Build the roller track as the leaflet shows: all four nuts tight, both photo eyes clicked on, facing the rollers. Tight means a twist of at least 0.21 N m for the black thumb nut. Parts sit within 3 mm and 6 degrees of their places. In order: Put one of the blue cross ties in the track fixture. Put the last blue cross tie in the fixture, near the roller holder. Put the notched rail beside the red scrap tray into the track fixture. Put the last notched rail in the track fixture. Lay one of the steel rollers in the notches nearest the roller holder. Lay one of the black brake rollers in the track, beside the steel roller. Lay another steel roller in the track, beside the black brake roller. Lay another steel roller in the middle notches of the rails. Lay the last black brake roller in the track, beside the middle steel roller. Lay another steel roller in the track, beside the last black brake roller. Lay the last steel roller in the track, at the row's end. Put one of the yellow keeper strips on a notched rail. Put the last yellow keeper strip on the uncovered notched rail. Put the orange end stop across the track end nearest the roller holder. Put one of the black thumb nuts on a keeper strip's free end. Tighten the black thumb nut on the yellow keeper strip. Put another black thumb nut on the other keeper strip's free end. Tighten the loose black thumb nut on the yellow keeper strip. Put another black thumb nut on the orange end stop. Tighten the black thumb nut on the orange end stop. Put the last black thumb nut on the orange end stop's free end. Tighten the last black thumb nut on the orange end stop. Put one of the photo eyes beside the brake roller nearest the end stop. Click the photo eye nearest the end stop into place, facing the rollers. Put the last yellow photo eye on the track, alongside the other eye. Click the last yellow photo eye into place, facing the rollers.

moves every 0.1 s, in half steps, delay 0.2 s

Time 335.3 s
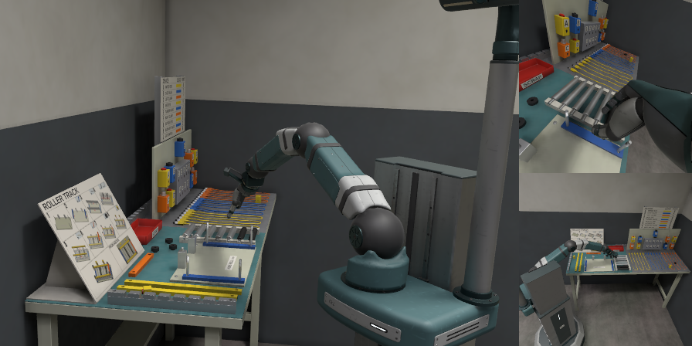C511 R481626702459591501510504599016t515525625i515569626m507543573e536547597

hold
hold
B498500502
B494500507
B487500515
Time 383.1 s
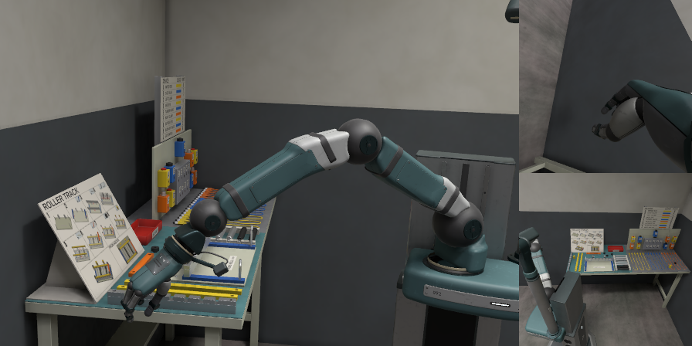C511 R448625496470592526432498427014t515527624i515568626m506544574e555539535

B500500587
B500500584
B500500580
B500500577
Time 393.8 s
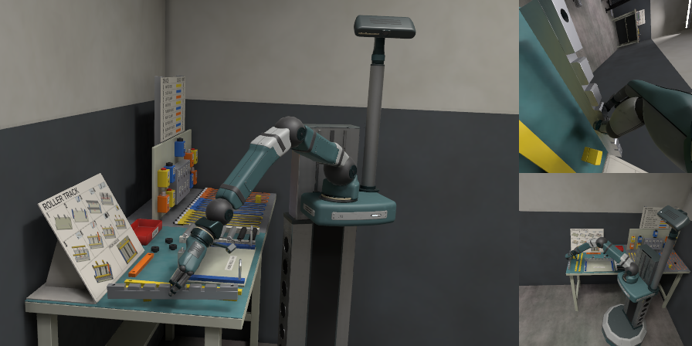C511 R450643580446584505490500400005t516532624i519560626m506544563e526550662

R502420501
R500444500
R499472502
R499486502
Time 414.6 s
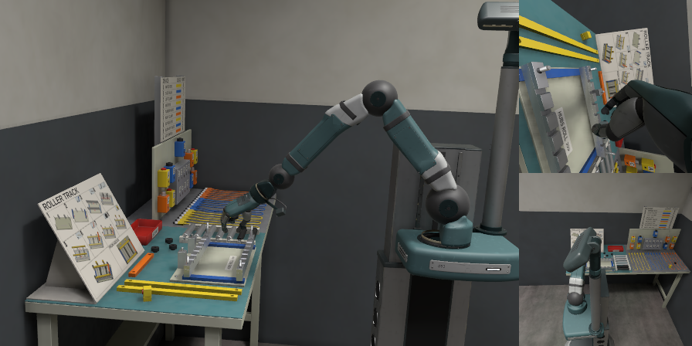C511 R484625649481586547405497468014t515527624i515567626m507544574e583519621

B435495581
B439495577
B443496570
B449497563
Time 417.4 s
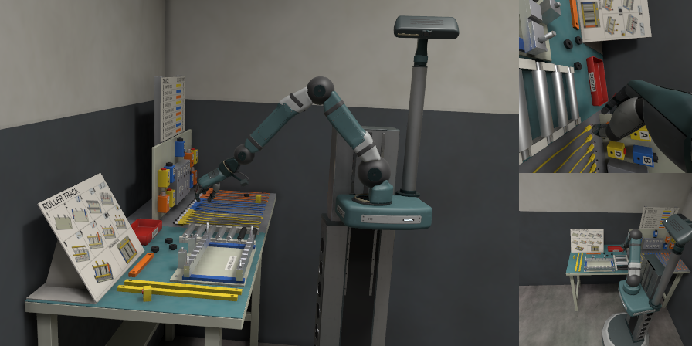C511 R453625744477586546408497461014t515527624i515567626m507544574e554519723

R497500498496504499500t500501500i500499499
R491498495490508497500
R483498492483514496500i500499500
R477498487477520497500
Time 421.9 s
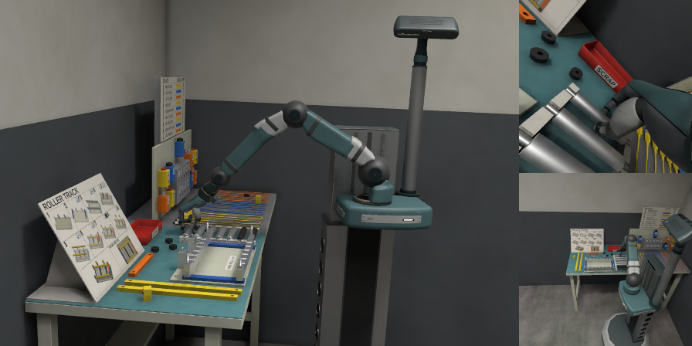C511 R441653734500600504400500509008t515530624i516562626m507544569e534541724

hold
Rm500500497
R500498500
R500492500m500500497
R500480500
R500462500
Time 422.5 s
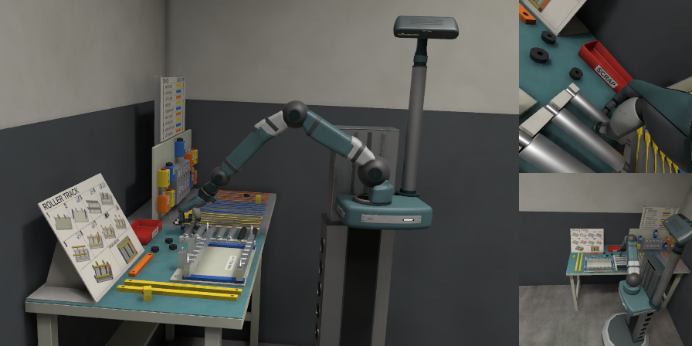C511 R441653734500600504400500509008t515530624i515562626m507544564e534541724

R500438500
R500412500
R502402497501498498500
R505408494502494497500
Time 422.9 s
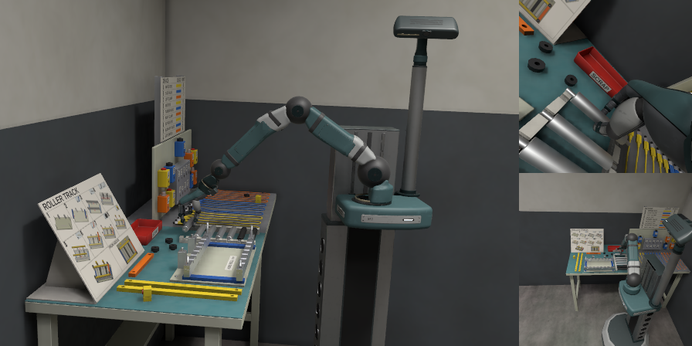C511 R440644734500600504400500509008t515530624i515562626m507544563e537537724

R510430488505490494500
R516452480507484491500
R522474472510478488500
R526490467512474484500
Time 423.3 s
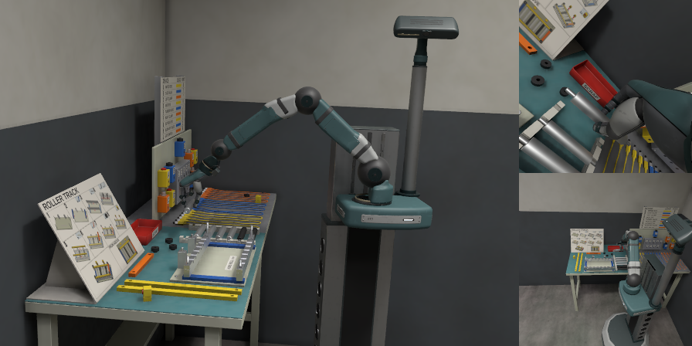C511 R442627733503600506400502504008t515530624i515562626m507544563e544528722

R526498464512470484500
R526500464512470484500
R527498463511470486500
R529500464511470486500
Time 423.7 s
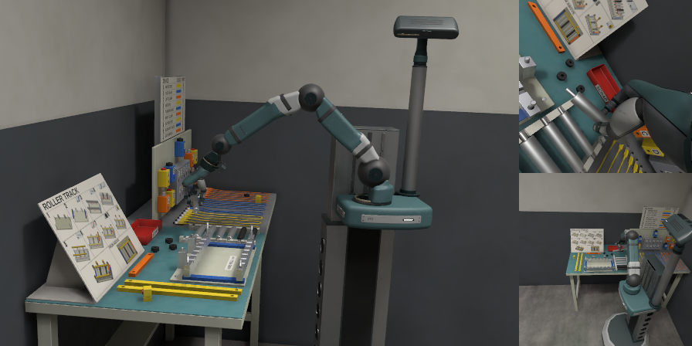C511 R447625727510598516402513486008t515530624i515562626m507544563e546526719

R529500464512468484500
R529500464511468483500
R529498464510468485500
R530500463510468488500
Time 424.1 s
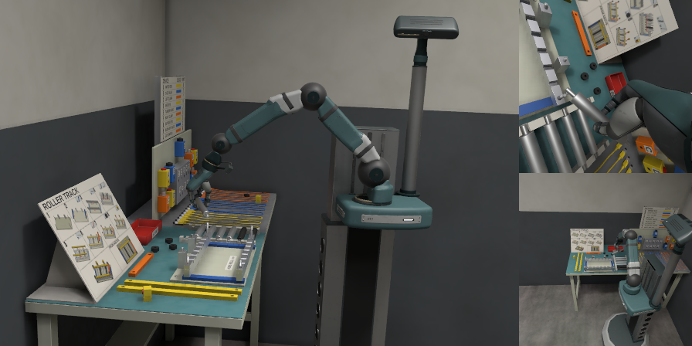C511 R454625720515595527409525466008t515530624i515562626m507544563e547525716

R530500463510468488500
R530500463510466485500
R529500464510466485500
R530500465508466486500
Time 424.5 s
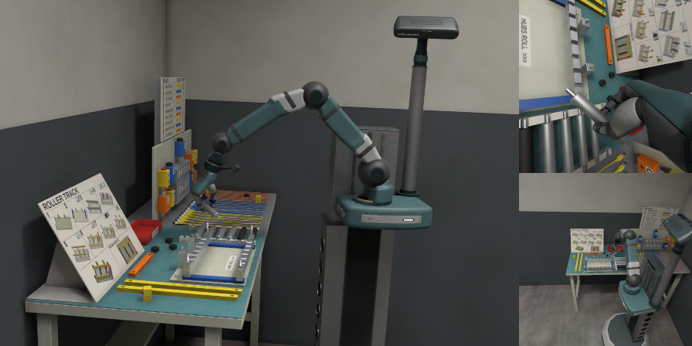C511 R460625713517591538422536449008t515530624i515562626m507544563e548523713

R532500464508466486500
R532500464508466486500
R532500464507466485500
R530500465506466487500
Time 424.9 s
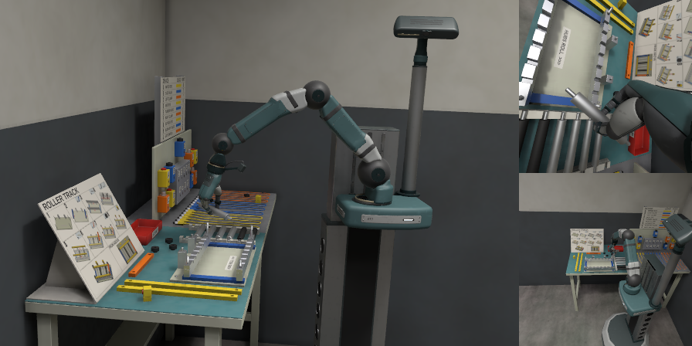C511 R466625706515587547441546434008t515530624i515562626m507544563e549523710

R530500465506464487500
R532500467506464487500
R532500467506464487500
R532502467506466487500
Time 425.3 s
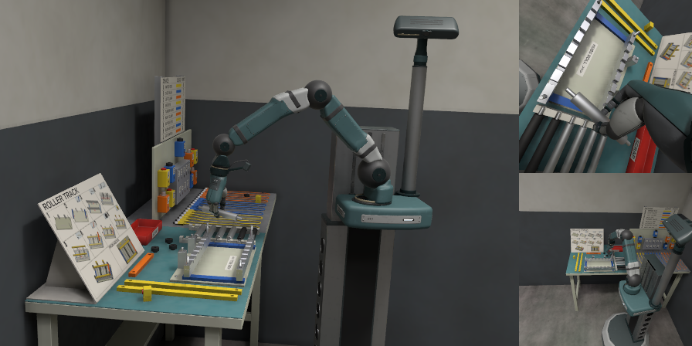C511 R472625700510583555463554424008t515530624i515562626m507544563e550522706

R529510470504468488500
R523524475503474490500
R514544486502484494500
R508562493501492496500
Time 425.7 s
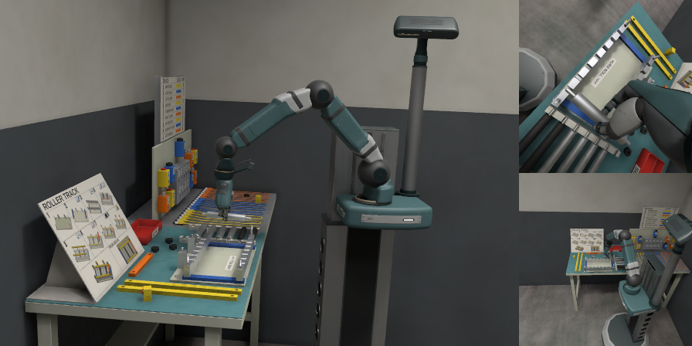C511 R478627694503581559487559420008t515530624i515562626m507544563e551522703

R502562497
R501548498
R501528498
R503512500
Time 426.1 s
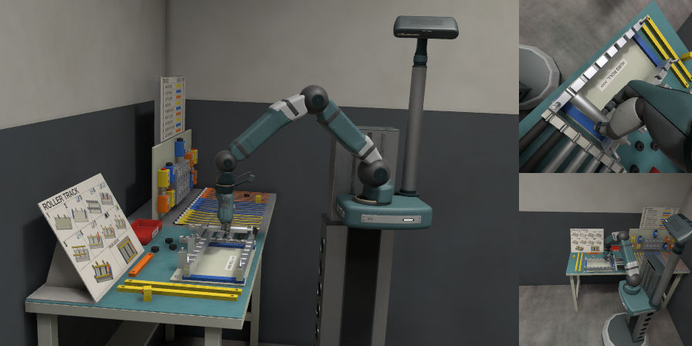C511 R479638692502580560493560420008t515530624i515562626m507544563e547526701

R500502500
hold
hold
hold
R500502497
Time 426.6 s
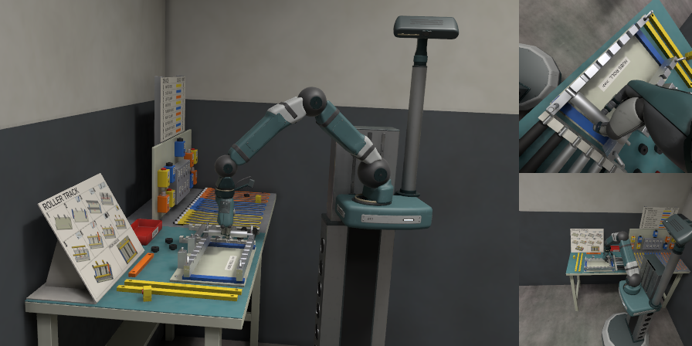C511 R479641692502580560493559420008t515530624i515562626m507544563e545528700

R499504494499498502500
R498510493
R499512494
R498512499499500502500
R500510503
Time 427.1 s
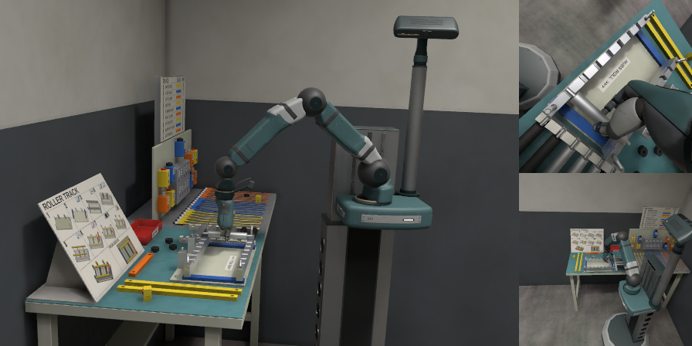C511 R479643691501580559493559420008t515530624i515562626m507544563e545528700

R501510506
R501510506500502500500
R500512503
R500510500
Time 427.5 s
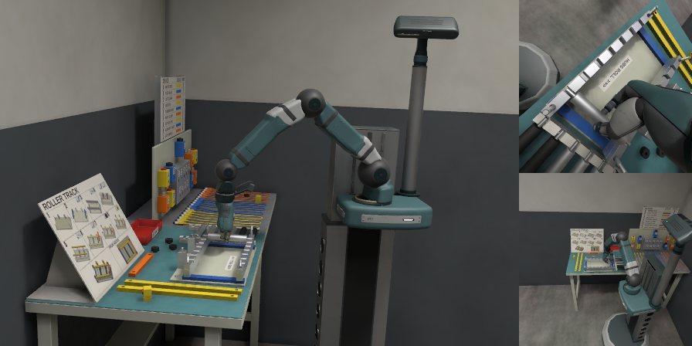C511 R479645692501581559492559420008t515530624i515562626m507544563e544529700

R500506500
hold
hold
hold
hold
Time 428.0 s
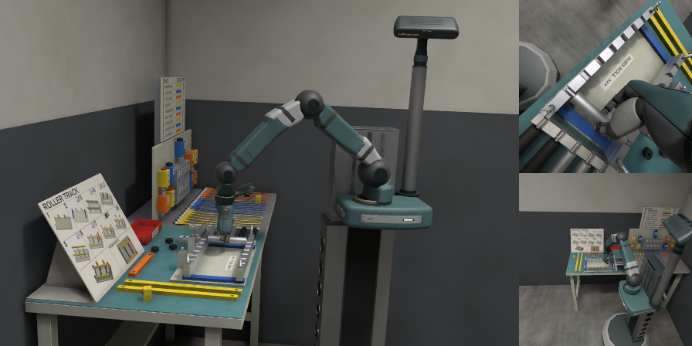C511 R479647692501581559492559420010t515529625i515563626m507544563e543530700

Rt501509498i501492498
Rt500499500i500499500
Rt500498500i500502500
Rt500496500i500504500
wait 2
Rt500501500m500499505
Rm500499506
Rm499499506
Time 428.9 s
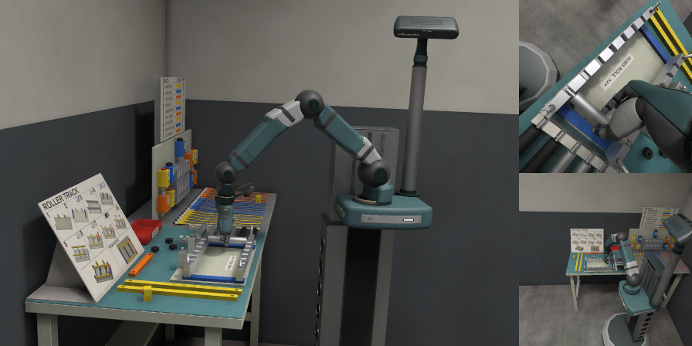C511 R479647692501581559492559420015t515526625i515567626m507544563e543530700

hold
R501498498i500499499m500500502
R501494496500498500500m500500502
R501482493m500500502
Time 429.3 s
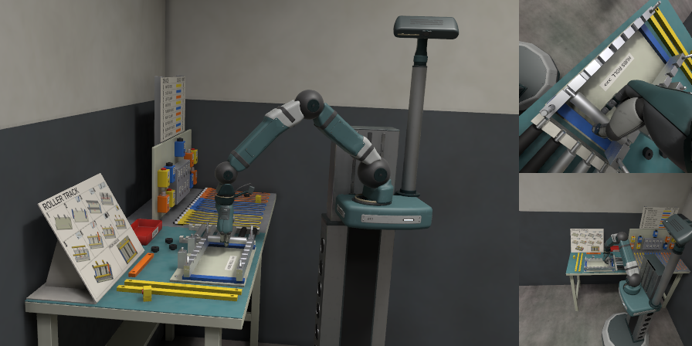C511 R479647692501581559492559420013t515527625i515567626m506543569e543530700

R499468494m500500502
R498462496m500500502
R500470500m500500502
R500480500
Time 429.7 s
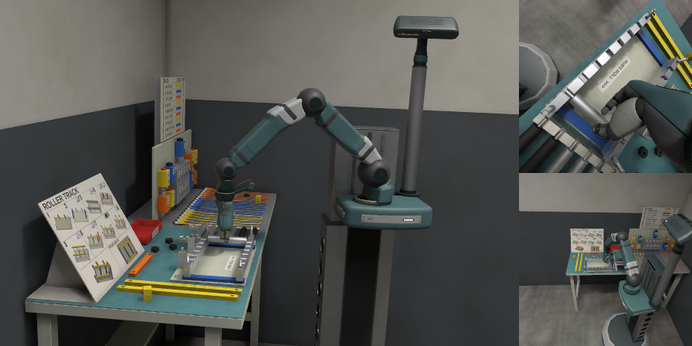C511 R479642691500581559492559420013t515527625i515566625m506543572e545529700

Rm500501502
hold
R500500500
hold
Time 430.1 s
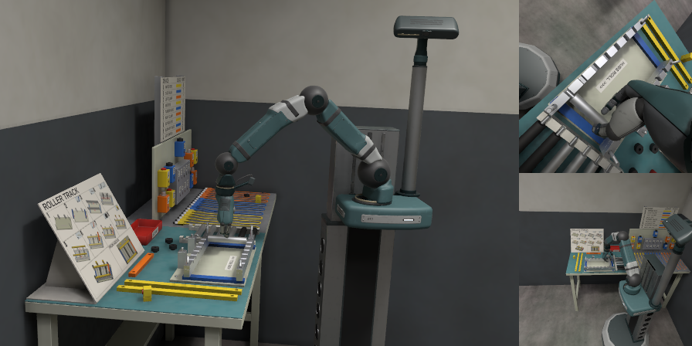C511 R479639691500581559492559420013t515527625i515566625m507543574e546527700

hold
R500480500
R500460500
R500438503499504502500
R504434508499510504500
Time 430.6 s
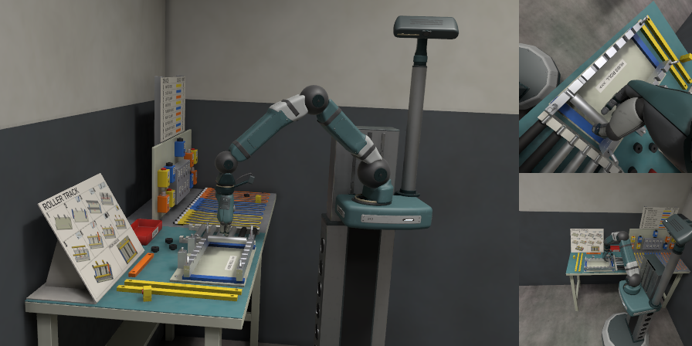C511 R479636691501581559493559420013t515527625i515566625m507543574e547526700

R505452519497520507500
R507478526497528510500
R506496531496532512500
R506500531494534513500
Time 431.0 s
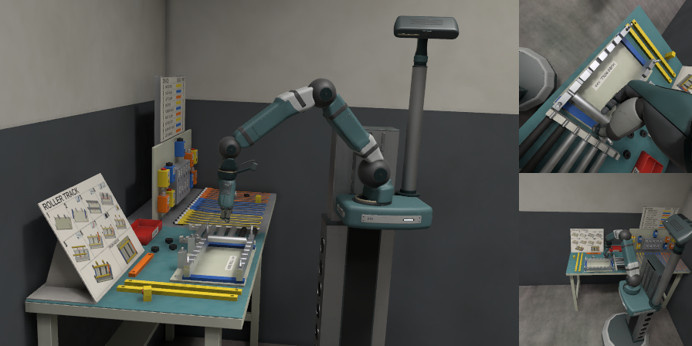C511 R480626693503581558482558420013t515527625i515566625m507543574e553521702

R508498532494536513500
R509498533493536512500
R509498533493536512500
R509500533493534512500
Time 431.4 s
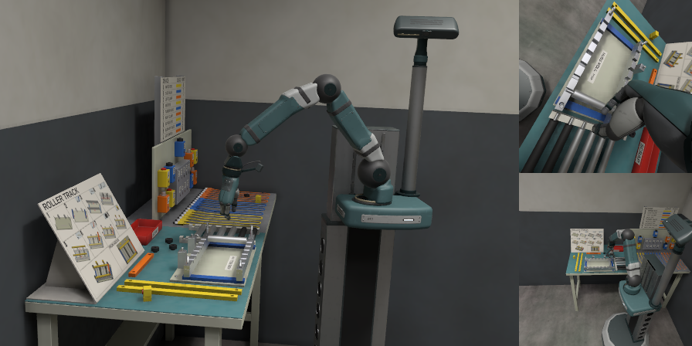C511 R481625700509584553458551425013t515527625i515566625m507543574e557517706

R508500535492534514500
R508498535492536514500
R508498535492536514500
R509498533492534514500
